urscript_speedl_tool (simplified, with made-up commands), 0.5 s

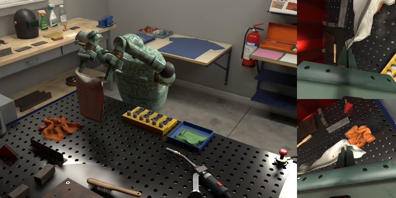R -382 681 1637, -36 76 -53, -72 13 68, 3. L -216 683 1529, -36 77 -53, 43 64 63, 2. Base. Camera 1026, 0 47 88, 100 -1 0

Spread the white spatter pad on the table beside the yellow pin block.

right: speedl(in_tool([0.000, 0.002, -0.001, 0.00, 0.00, 0.00]), a=5)
right: rq_move(255)
left: speedl(in_tool([0.001, 0.000, -0.001, 0.00, 0.00, 0.00]), a=5)
left: rq_move(255)
set_base([-0.054, -0.100, 0.008])
